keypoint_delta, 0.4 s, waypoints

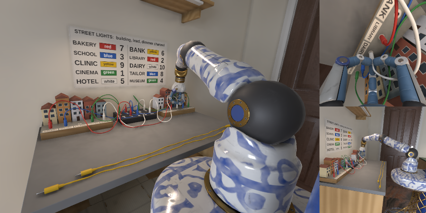R 124 215 937, -1 98 20, -58 -17 80, 4, tips 0 -11 133, 8 4 133, -8 4 133. Base. Camera 279, 1 25 97, 100 -4 0

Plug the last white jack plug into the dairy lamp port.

R500510501498500501504502494t500513490i483491485m518491485 B500499500
